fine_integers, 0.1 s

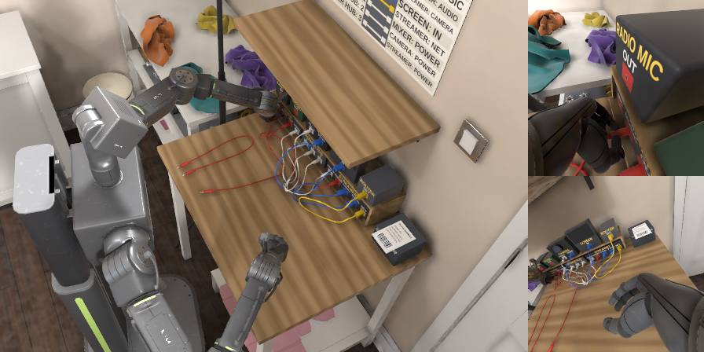R 427 -125 185, -21 86 -47, 91 0 -41, 18, tips 12 24 105, 20 55 105, 5 54 106, -8 34 56, -18 33 50. L 644 465 28, 60 -11 -79, 31 -88 35, 0, tips 12 -30 90, 15 -47 92, 6 -38 53, -9 -36 47, -18 -35 43. Base. Camera 185 -823 1395, 19 59 -78, 97 -25 4
42717,-12506,18534,-16526,-13000,-5208,1815,1238,2373,10468,1976,5461,10511,489,5434,10564,-829,3424,5558,-1758,3313,5014,64389,46467,2841,26911,5992,8675,0,1155,-2998,8970,1537,-4687,9233,568,-3787,5279,-897,-3595,4720,-1811,-3509,4295,0,0,0

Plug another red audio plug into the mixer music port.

42849,-12451,18479,-16532,-12996,-5196,1805,1229,2381,10467,1978,5464,10509,487,5371,10567,-831,3423,5557,-1734,3316,5028,64386,46319,2832,26892,5940,8683,0,1555,-4198,8370,1837,-3287,8333,569,-3791,5274,-911,-3601,4690,-1824,-3507,4259,0,0,3
